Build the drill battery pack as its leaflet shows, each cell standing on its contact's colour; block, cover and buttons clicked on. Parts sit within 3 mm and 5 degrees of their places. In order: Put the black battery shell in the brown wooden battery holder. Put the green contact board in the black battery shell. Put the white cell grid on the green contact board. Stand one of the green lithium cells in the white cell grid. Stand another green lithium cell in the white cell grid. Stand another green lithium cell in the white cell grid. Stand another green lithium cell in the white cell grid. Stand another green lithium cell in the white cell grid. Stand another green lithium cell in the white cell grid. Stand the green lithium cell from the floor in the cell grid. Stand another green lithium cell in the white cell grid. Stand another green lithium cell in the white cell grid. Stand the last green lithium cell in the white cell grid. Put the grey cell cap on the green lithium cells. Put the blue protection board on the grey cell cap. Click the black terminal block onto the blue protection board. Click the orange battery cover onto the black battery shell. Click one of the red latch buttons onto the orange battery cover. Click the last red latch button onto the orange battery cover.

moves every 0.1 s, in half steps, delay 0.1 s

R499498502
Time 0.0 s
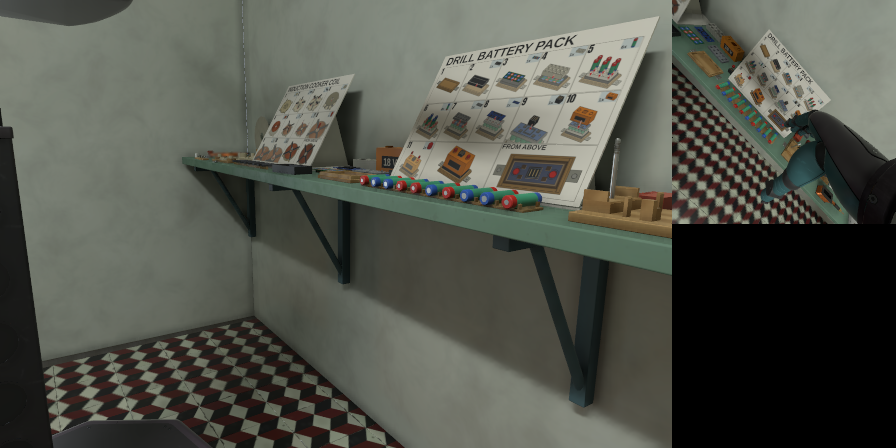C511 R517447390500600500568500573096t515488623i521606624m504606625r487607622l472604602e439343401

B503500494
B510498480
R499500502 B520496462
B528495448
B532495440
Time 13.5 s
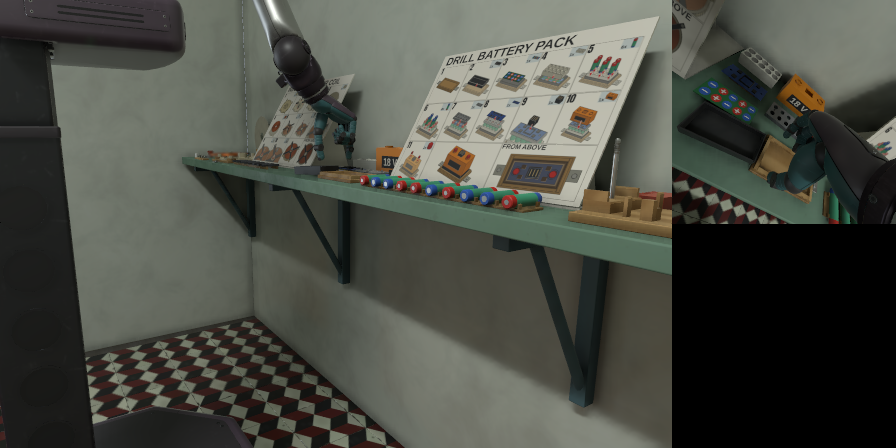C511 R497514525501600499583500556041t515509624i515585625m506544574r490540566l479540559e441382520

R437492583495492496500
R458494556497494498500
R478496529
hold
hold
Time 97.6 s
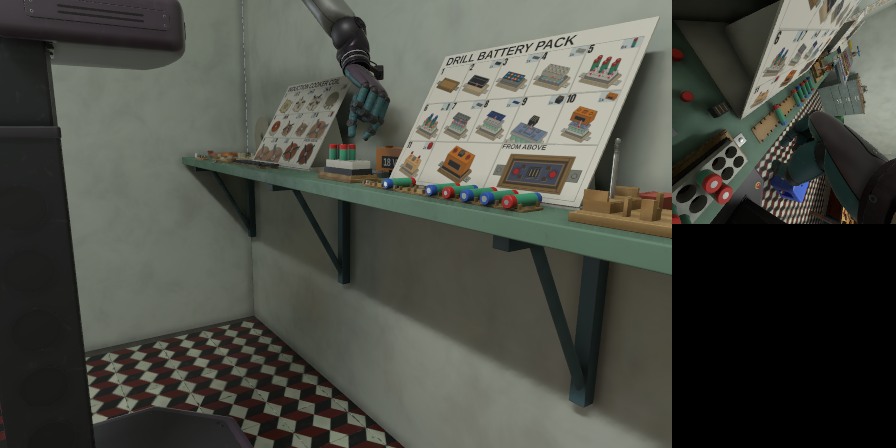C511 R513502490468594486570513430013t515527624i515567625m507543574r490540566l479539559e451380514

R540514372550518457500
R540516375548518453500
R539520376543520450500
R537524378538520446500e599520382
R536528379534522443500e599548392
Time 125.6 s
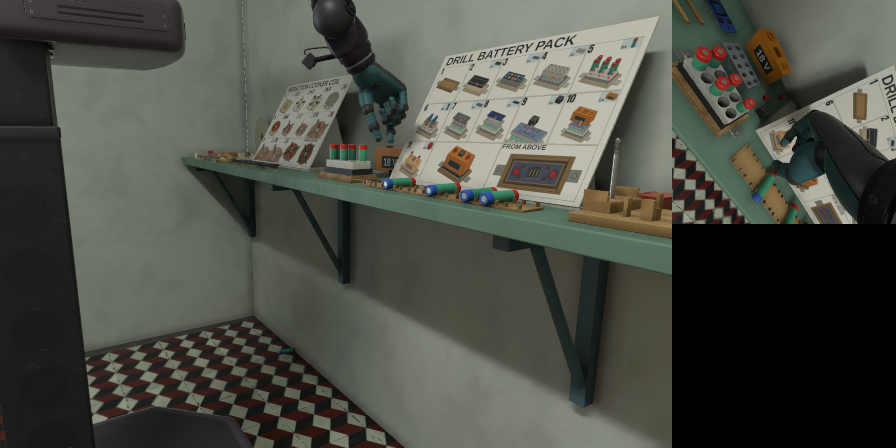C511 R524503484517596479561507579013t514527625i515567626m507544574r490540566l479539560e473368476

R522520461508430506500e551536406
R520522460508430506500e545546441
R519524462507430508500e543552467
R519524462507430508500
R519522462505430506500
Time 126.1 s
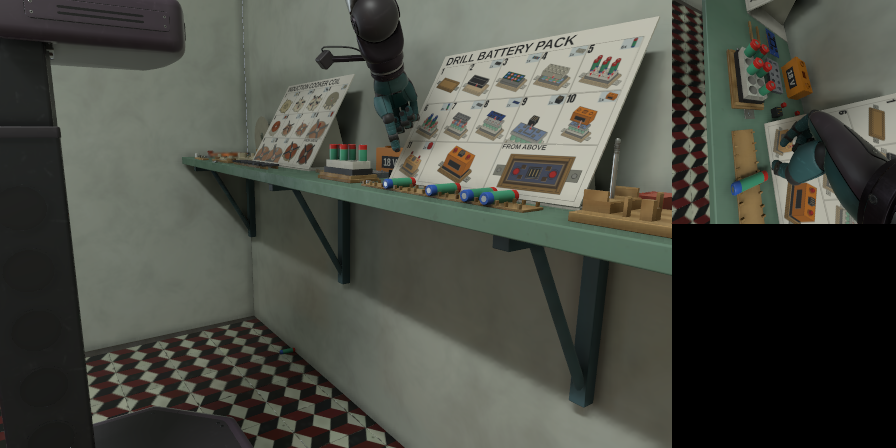C511 R529508478521598495512503599013t514527625i515567626m507544574r490540566l479539560e484375458

R519522462505430506500
R519522465505432506500
R519520469505438506500
R515516474504448505500
R508508483503466502500
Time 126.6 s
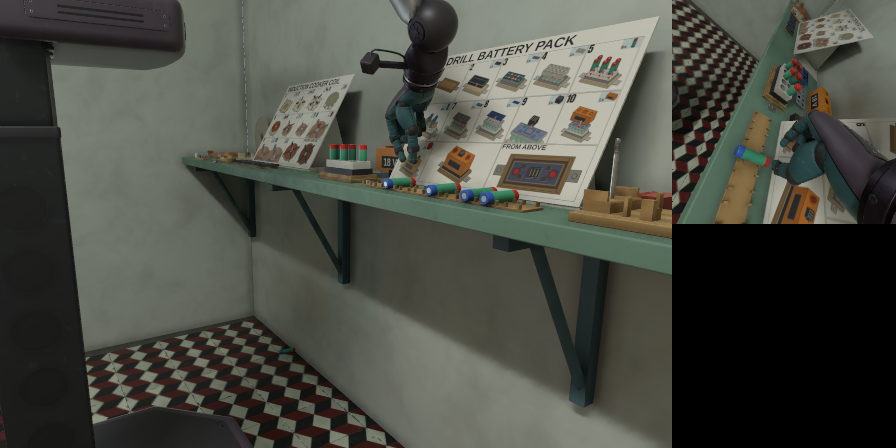C511 R533513471516598509462498592013t514527625i515567626m507544574r490540566l479539560e492389456

hold
R500500497
hold
hold
hold
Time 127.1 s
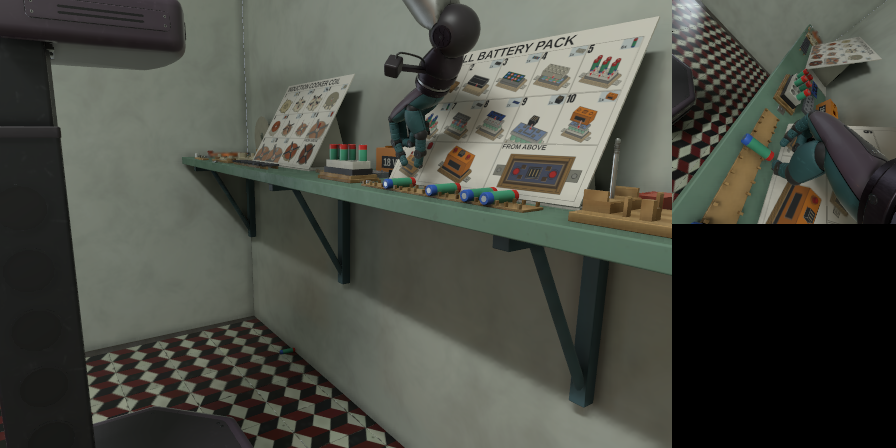C511 R535514469513598512448496586013t514527625i515567626m507544574r490540566l479539560e494394455

R500516503
R502534507
R504546508
R504546508
R501530506
R500516503
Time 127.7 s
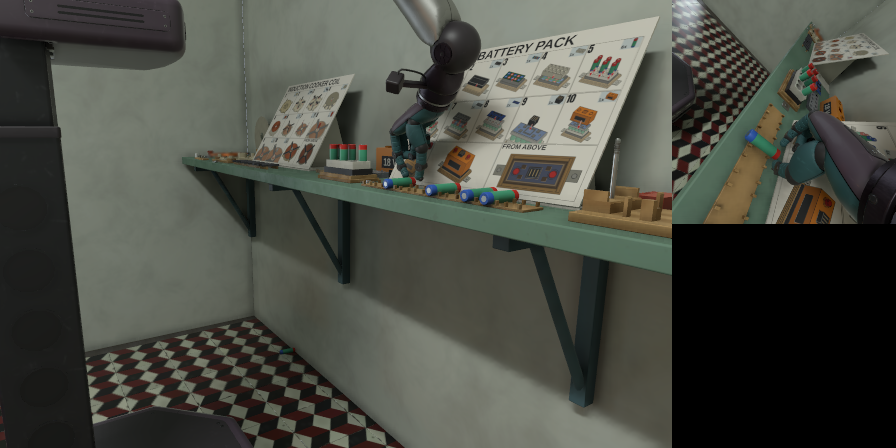C511 R536521470513598512448496586013t514527625i515567626m507544574r490540566l479539560e496400456

hold
Rt500506500i500494500
hold
Rt501506500i501494500
Rt500501499i500498499
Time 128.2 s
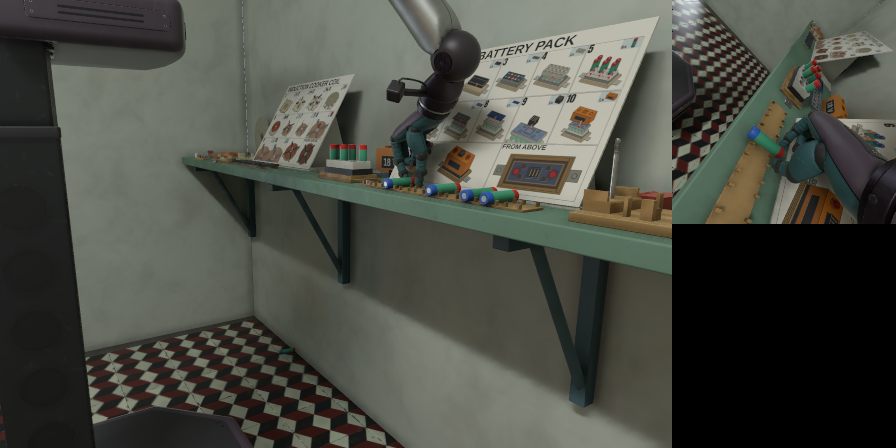C511 R536523470513598512448496586007t515531625i515563626m507543574r490540566l479539560e497402456

R497498500t501507498i501492498m500500499r500500499l500500499
Rt501513496i502487496m500500497r500500497l501500497
Rt502516495i503485495
Rm500500497r500500497l501501497
Rt501516495i502484495m500500497r500500497l501500497
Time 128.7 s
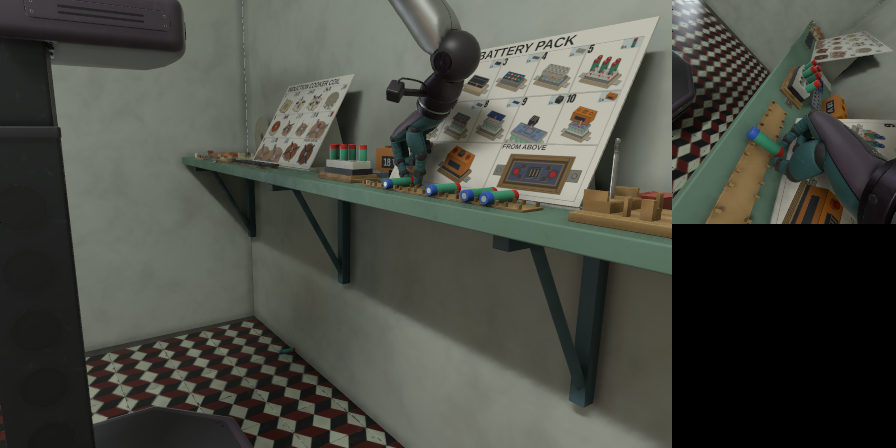C511 R536523470513598512448496586005t515533624i516560625m507544572r490540563l479539557e497401456

Rm500500497l500500498
Rt502516495m500500497r500500497l500500498
hold
Ri503485494m500500497r499501497l500501498
R498488499
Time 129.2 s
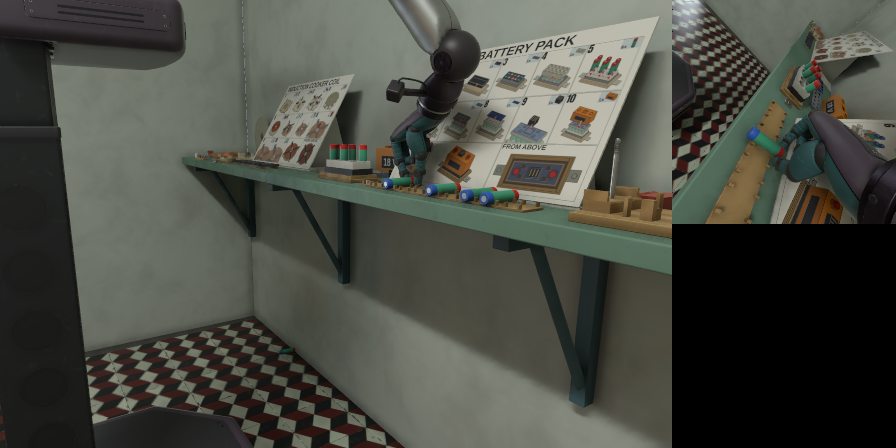C511 R536523470513598512448496586004t515533624i515560626m507544567r491540559l479540554e497401456

R498466499m500500497l500501498
R490452507507498490500e486452489
R474450518519496475500m500501498r500501499l500501499e480436467
R460456530532494461500e477432445
R452458537539492452500e476442429
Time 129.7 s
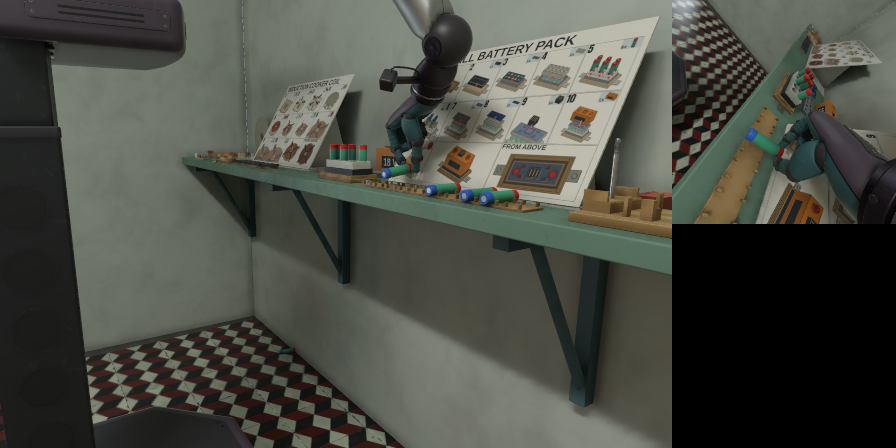C511 R534516472521596519447495585005t515533624i516560625m507544564r490541557l478541551e495395454

R449458541541492449500r500501499e477456417
R449458541543490447500
R450460543544490445500
R450462543544490445500
R452462544542490444500
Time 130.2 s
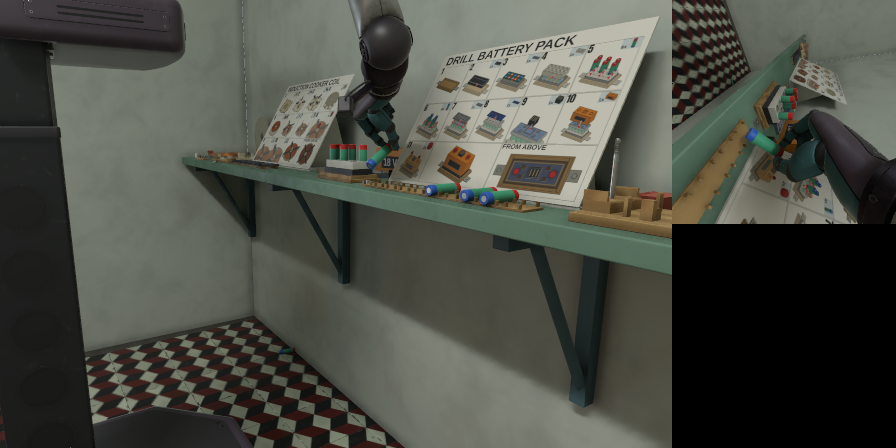C511 R525506482552571548439492579005t515533624i516560625m507545563r490542556l478542551e490386437

R452462544542490444500
R453462545545490444500
R453464545545490444500
R455464546545492444500
R455464546544492445500
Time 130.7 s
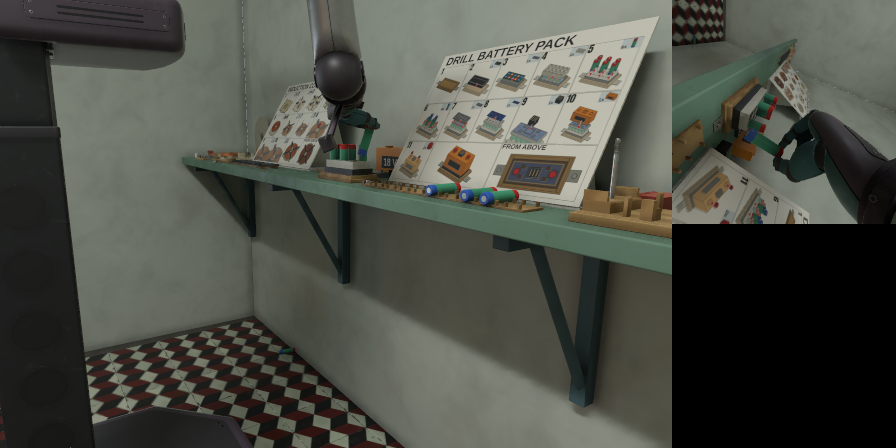C511 R515497493568526568431495572005t515533624i516560625m507545563r490542556l478542551e490394422

R457472543540492450500e509584462
R466484535533492457500e510580477
R476494525523494470500
R488500513
R492500507505498494500
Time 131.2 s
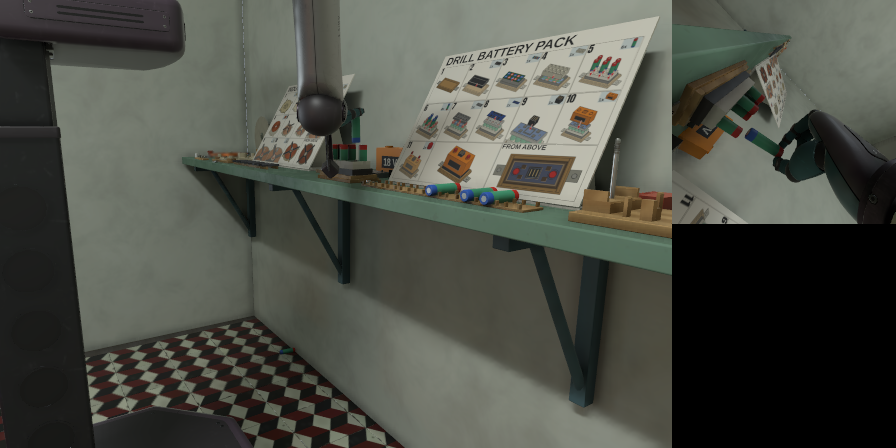C511 R508491501567487573426500567005t515533624i516560625m507545563r490542556l478542551e492410415

Rt503516495r500501500
hold
hold
hold
hold
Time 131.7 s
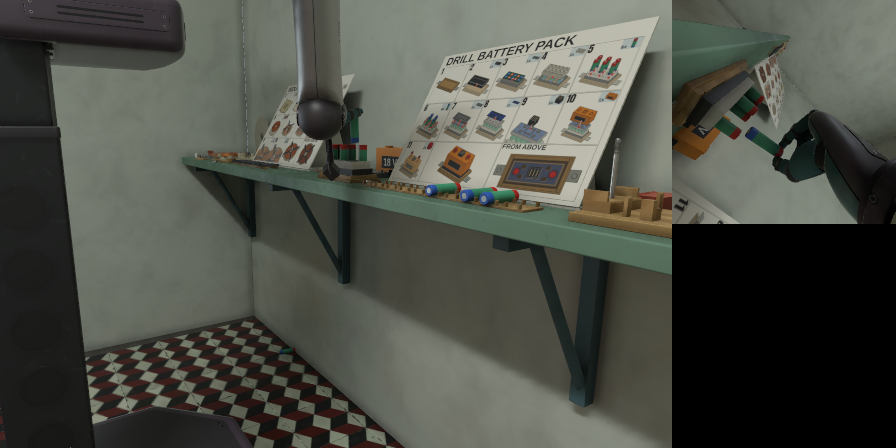C511 R508491502566485573426500567005t516532624i516560625m507545563r490543556l478542551e492412415

R498500499
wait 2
R500500500500500503500
R500504503499500504500
R500516503499500504500
R499532502
R497542500499500502500
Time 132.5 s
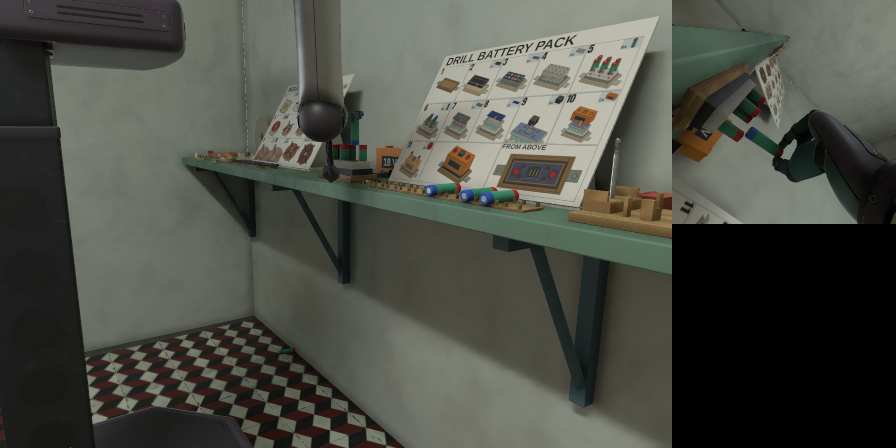C511 R508493502567487573426499567005t516532624i516560625m507545563r490543556l478542551e493413415

R497544500
R497530500
hold
hold
hold
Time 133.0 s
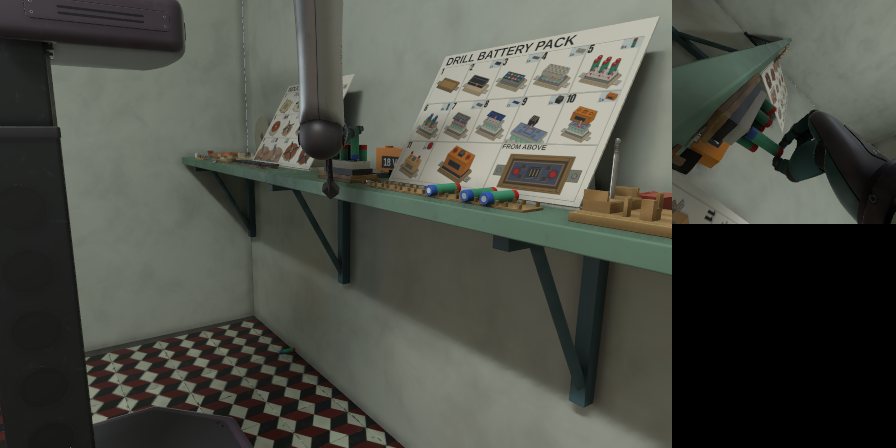C511 R508500502567487574426499567005t516532624i516560625m507545563r490543556l478542551e494420417

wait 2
R497500500
R497502500
R497506500
R497508500
R497508500
R498510499
R498510499
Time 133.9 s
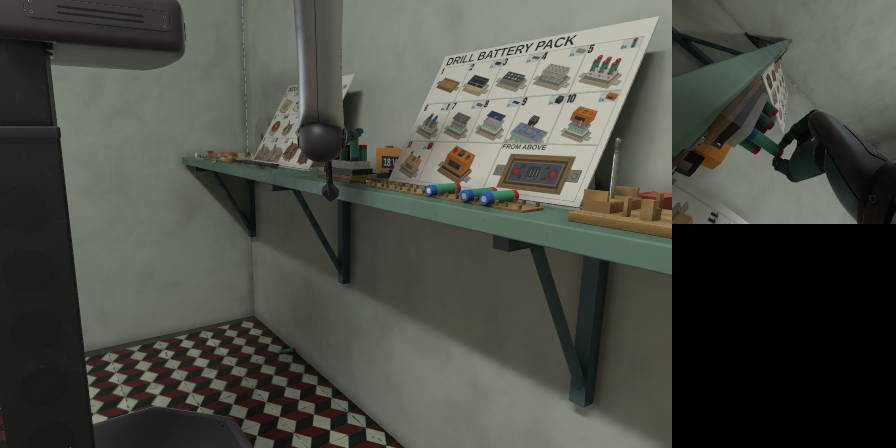C511 R508501502567487574426499567005t516532624i516560625m507545563r490543556l478542551e494421417

R500508500
hold
hold
hold
R497510500
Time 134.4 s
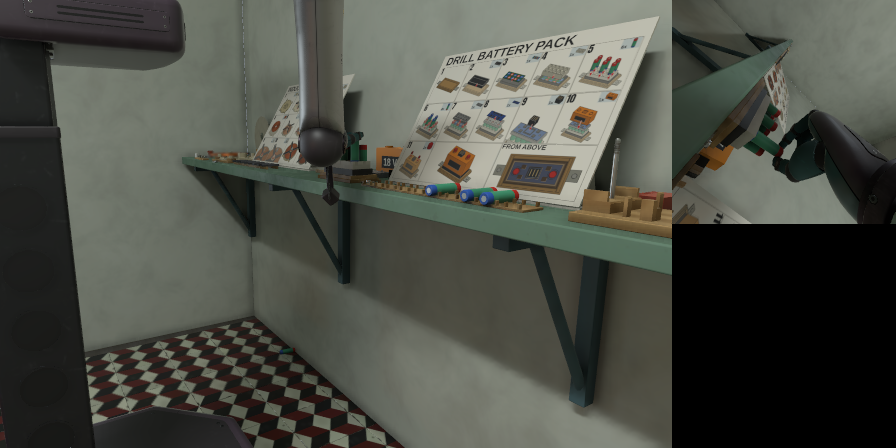C511 R508503502567487574426499567005t516532624i516560625m507545563r490543556l478542551e494423417

R497520500
R497526500
R498526499t502513496i501489496
R498518499t501504499i500496499
Rt500499500i500501500
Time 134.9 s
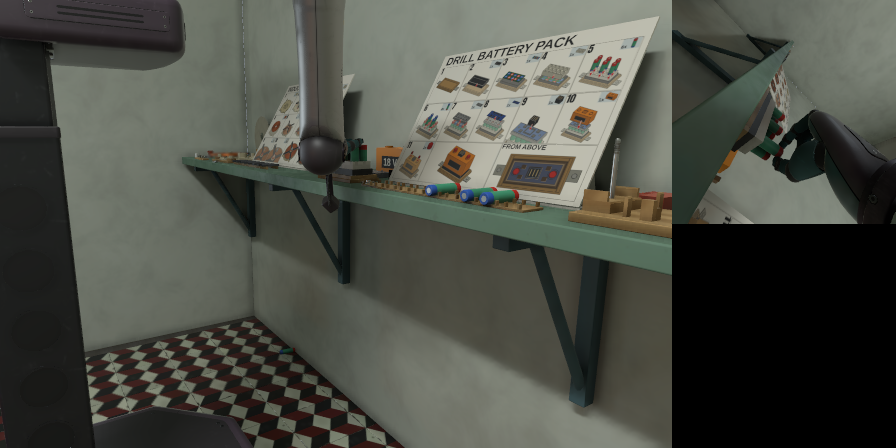C511 R508507502567487574426499567005t516532624i516560625m507545563r490543556l478542551e494426418

Rt500497500i500503500
Rt500495500i500505500
hold
Rm500500502r500499502l500499501
Rm500499506r500500504l500499504
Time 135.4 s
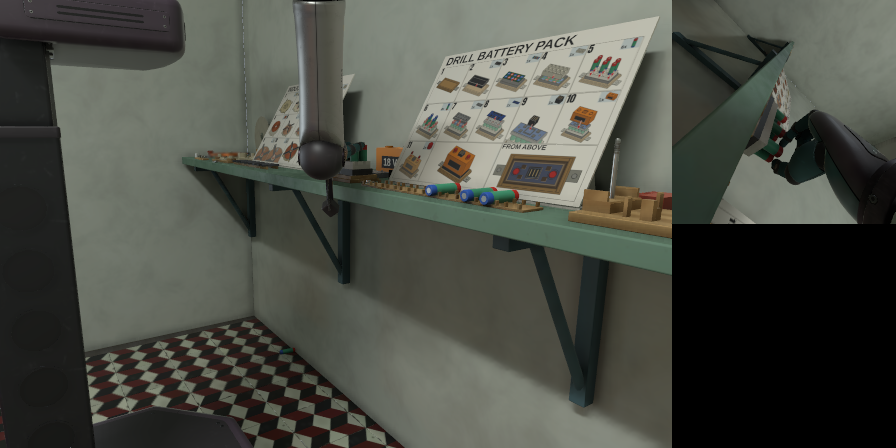C511 R508508502567487574426499567013t516527624i516565625m507545563r490543556l478542551e494428418

Ri499501500m500500506r500498506l500499503
Rm499500506r500499503l501499505
Rm499501503r500500502l501499504
Rm500500502r500500502l501499504
Rm500500502l500500502
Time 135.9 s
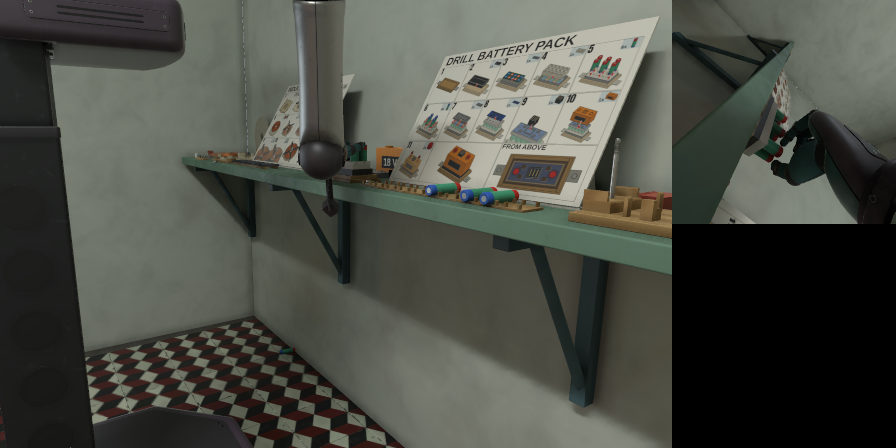C511 R508508502567487574426499567014t516526624i515567626m506544571r490541562l479540557e494428418

Rr500500502
Rm500500502r500500502l500500501
R497486500
R497462500r500499501
R487440498494498495500m500499501r500499501e494434488
R465430493479492484500
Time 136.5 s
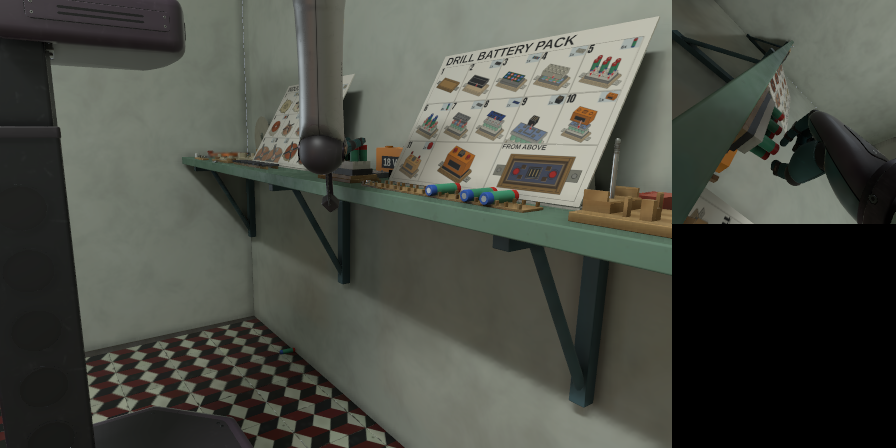C511 R508504502567488574426499567014t516526624i515567626m506544573r490541565l479539560e494425418

R444426490467488475500m500500501
R431424488456484469500
R426420489453482467500
R424420488451482465500
R424418488451482465500
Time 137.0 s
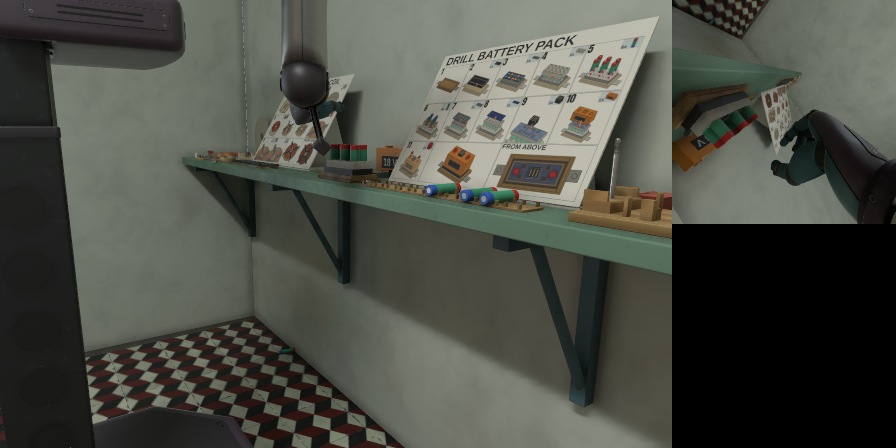C511 R496489500558497582423531556014t516526624i515567626m506544574r490540566l479539560e490397419

R424418488451482465500
R423418489451482465500
R424420490453482467500
R429424491456482469500
R438434493462484471500
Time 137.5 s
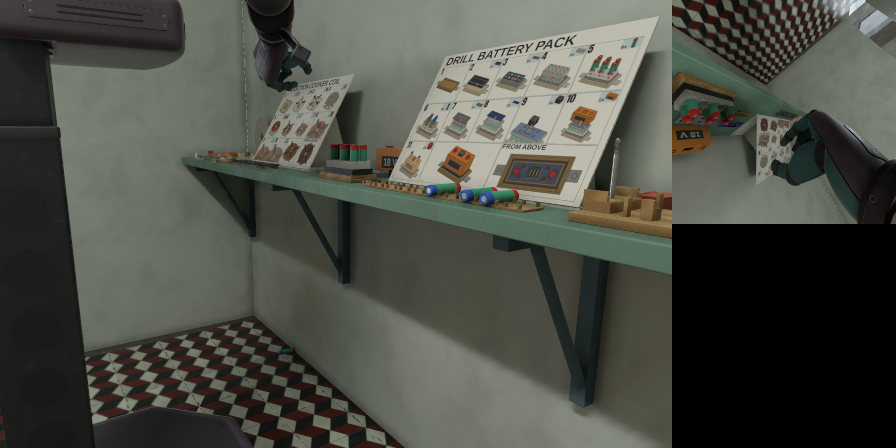C511 R479472498548515587430566528014t516526624i515567626m506544574r490540566l479539560e469360431

R455452493473490479500
R475474496484494488500
hold
hold
hold
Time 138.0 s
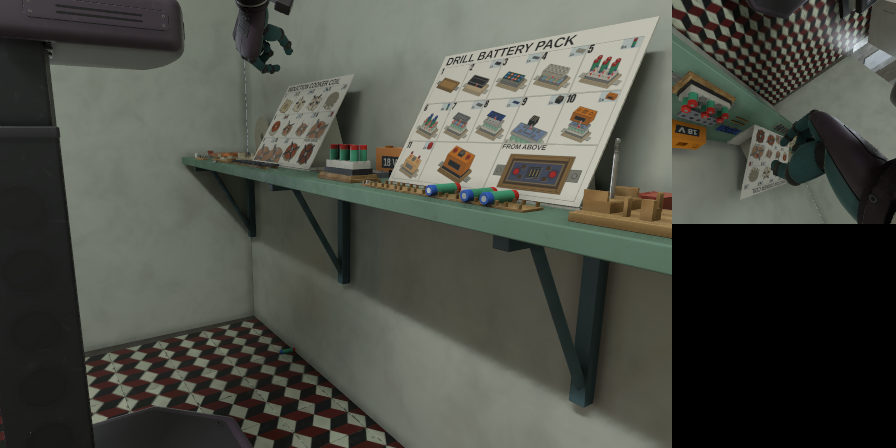C511 R472465497545523586437577512014t516526624i515567626m506544574r490540566l479539560e445344441

hold
hold
B500503500
B500509500
B500517500
B501524500
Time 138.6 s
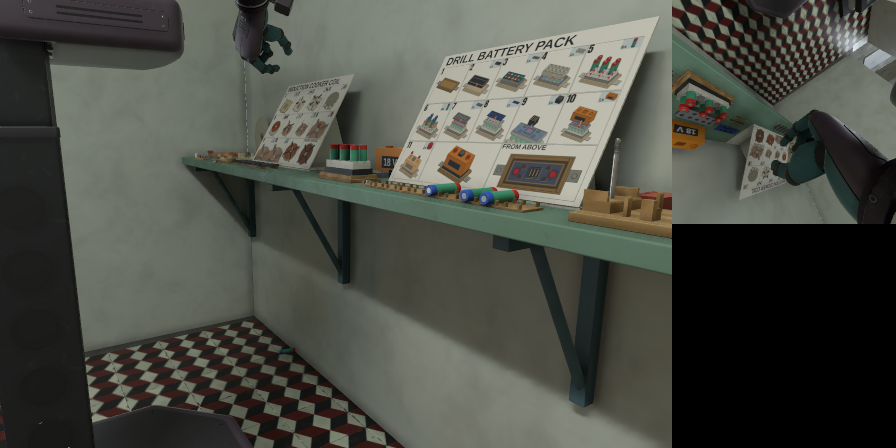C511 R471465499544523587437577512014t516526624i515567626m506544574r490540566l479539560e445344442

B501530500
B501535500
B500541500
B500547500
B501552500
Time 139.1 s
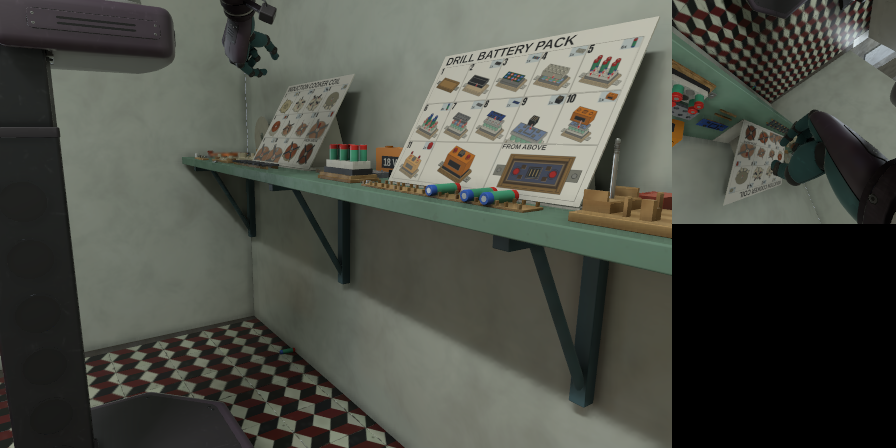C511 R461465515544523587437577512014t516526624i515567626m506544574r490540566l479539560e436344457

B501556500
B501560500
B501564500
B501567500
B501569500
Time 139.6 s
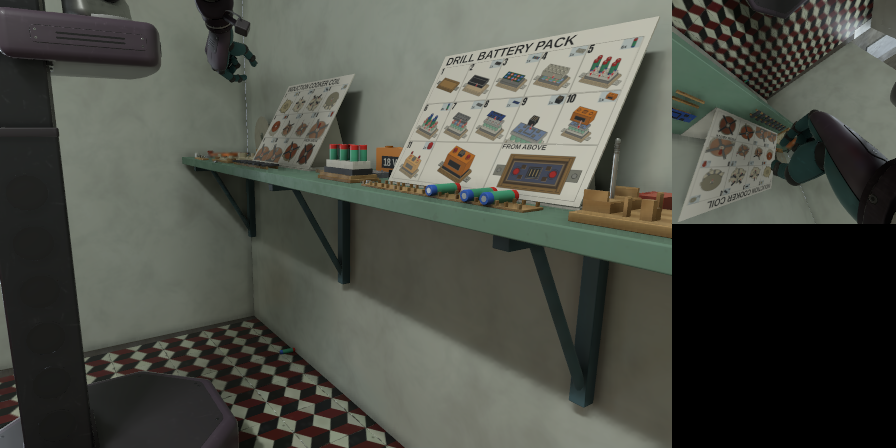C511 R444465543544523587437577512014t516526624i515567626m506544574r490540566l479539560e419344483

B502571500
B502572500
B501573500
B501573500
B501572500
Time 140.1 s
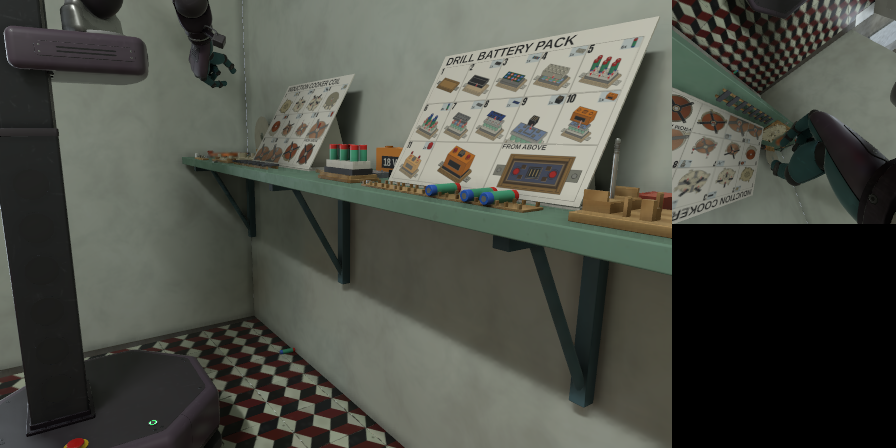C511 R424465576544523586437577512014t516526624i515567626m506544574r490540566l479539560e399344517

B501571500
B501569500
B501566500
B501563500
B501559500
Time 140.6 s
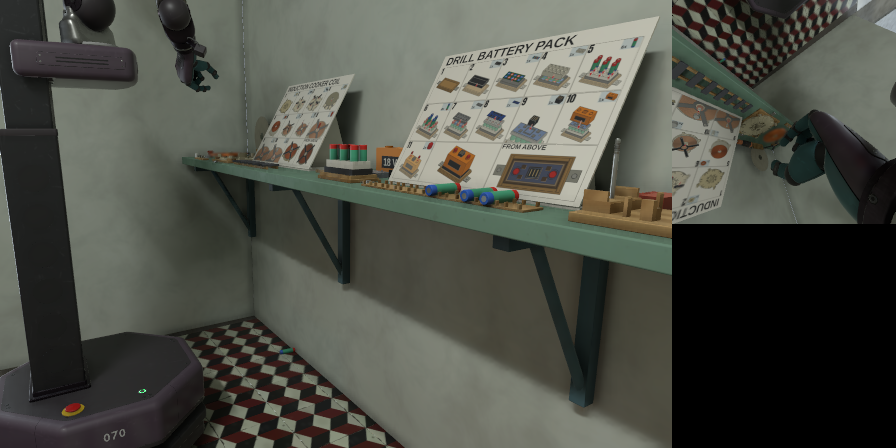C511 R404465609545523586437577512014t516526624i515567626m506544574r490540566l479539560e379344549

B501555500
B501551500
B501546500
B501540500
B501534500
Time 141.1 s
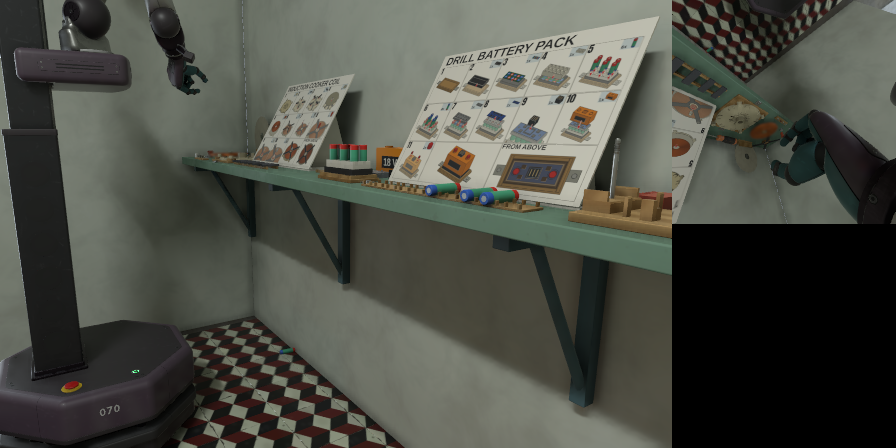C511 R389465633545523586437577512014t516526624i515567626m506544574r490540566l479539560e364344574

B500528500
B500521500
B500515500
B500508500
hold
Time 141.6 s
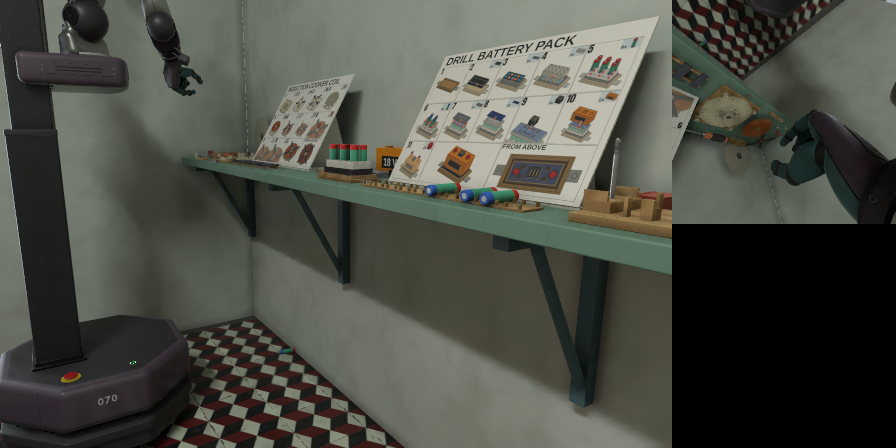C511 R383465643545523586437577512014t516526624i515567626m506544574r490540566l479539560e357344586

hold
hold
R498502499
R497508500e500508500
R498516499e499516502
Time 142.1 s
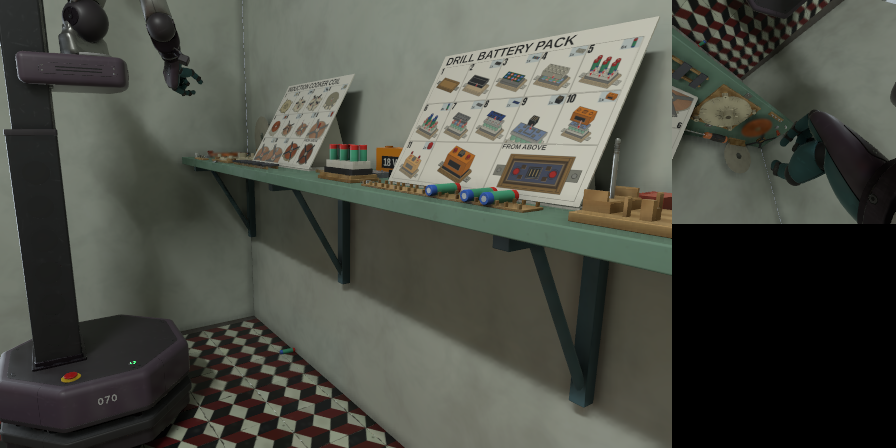C511 R383465643544523587437577512014t516526624i515567626m506544574r490540566l479539560e357344586

R498524499e497526500
R500530500e497532500
R500540500e497540500
R500548500e497548500
R498554499e503554500
